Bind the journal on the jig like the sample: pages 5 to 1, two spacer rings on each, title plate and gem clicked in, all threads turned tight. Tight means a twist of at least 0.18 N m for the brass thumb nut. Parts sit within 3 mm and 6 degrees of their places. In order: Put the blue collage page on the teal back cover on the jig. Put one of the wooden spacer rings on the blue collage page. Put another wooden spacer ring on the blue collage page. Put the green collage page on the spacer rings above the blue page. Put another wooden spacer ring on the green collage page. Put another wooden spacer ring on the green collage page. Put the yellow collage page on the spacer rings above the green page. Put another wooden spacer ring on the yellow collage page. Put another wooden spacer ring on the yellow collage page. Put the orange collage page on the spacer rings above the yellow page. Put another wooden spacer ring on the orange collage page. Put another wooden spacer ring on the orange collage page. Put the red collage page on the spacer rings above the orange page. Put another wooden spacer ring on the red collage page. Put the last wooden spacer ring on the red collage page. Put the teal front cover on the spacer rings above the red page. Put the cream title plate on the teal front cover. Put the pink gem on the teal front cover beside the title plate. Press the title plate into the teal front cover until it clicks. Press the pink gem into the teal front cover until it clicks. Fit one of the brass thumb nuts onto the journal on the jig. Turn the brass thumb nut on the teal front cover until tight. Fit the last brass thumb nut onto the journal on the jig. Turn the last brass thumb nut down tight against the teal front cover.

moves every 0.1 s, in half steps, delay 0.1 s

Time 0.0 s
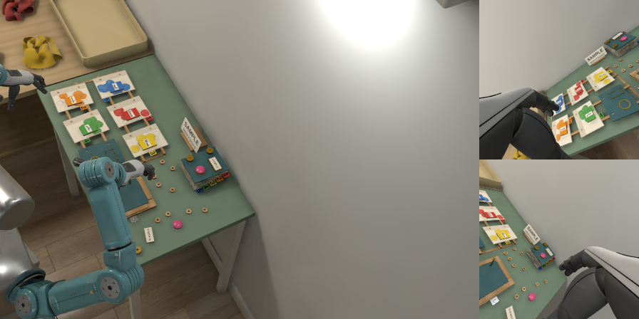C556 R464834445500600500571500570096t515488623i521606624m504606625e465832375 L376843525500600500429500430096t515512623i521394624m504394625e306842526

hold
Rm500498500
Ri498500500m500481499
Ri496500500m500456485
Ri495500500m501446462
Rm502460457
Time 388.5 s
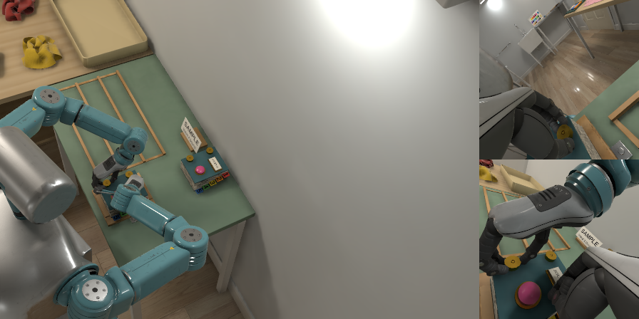C556 R457896474478597510543500590000t521544580i518542621m506543574e508830398 L438897485500600500586500550021t516470624i523433625m506435625e397825504

R519448458495506491500i499504502 L498462504500490500500t500499499i500501499m500501499
R531452433494510487500i499503501 L495452509500478500500t500501499i500500499m500499499e478472515
R536454420492512485500 L490450519500458500500t500508500i500493500m500492500e461472521
R537456416490514485500i500502501 L487450527500440500500t500511501i500491501m500490501e445476523
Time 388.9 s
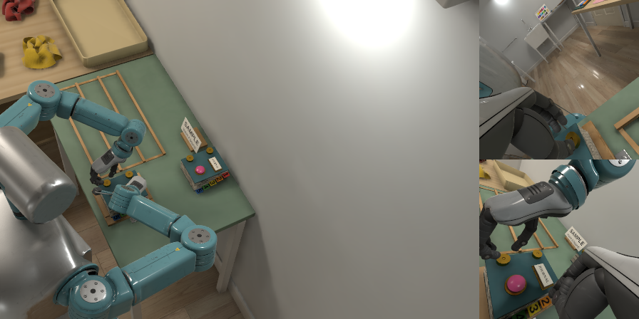C556 R462885464485599508547500588000t521544580i517546624m506543574e513823395 L437889486500600500580500560025t516472623i523432624m506433624e394822506

R539456414490514485500 L482450530500430500500t500508501e433478522
R539456416490512485500 L482450532500428500500e429478517
R533462428490510487500 L485456526498438500500t499502500m500498500e436480512
R525470443491508491500 L487466521498452500500m500499500
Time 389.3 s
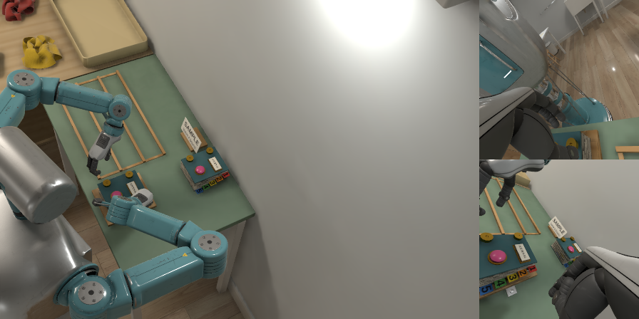C556 R470876447496600503555499584000t521544580i517548625m506543574e519815388 L434878493500600501542499591042t516482624i523424625m506425625e381816511

R514484468495506493500 L492482513500472500500
hold
hold
R502500500
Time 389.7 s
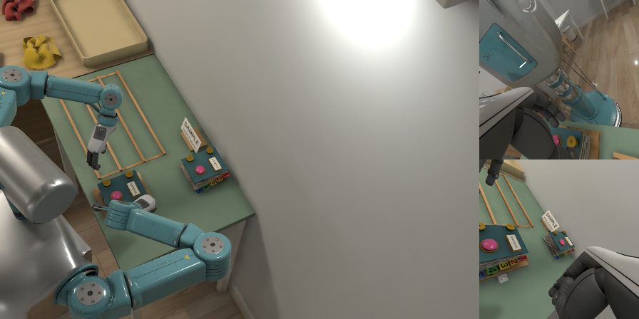C556 R473873441500600500558500582000t521544580i517548625m506543574e521812385 L432875495500600500526499597044t515482624i523424625m506424625e374814512

hold
R500500500
hold
hold
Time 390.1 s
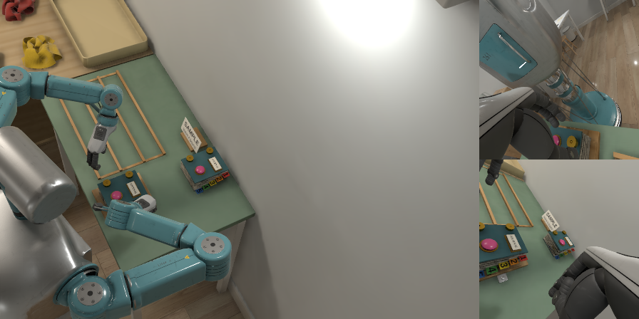C556 R473873441500600500558500582000t521544580i517548625m506543574e521812385 L432875495500600500526499597044t515482624i523424625m506424625e374814512

hold
hold
hold
hold
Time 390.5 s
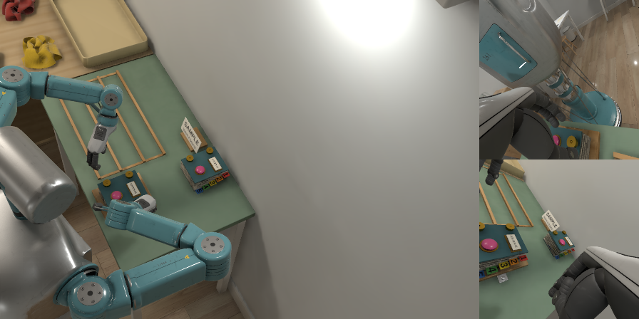C556 R473873441500600500558500582000t521544580i517548625m506543574e521812385 L432875495500600500526500597044t515482624i523424625m506424625e374814512

hold
hold
hold
hold
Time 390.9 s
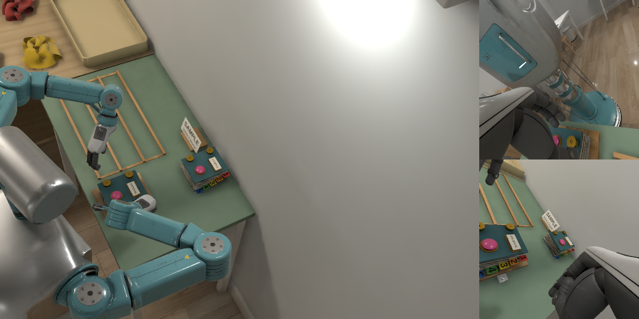C556 R473873441500600500558500582000t521544580i517548625m506543574e521812385 L432875495500600500526500597044t515482624i523424625m506424625e374814512

done
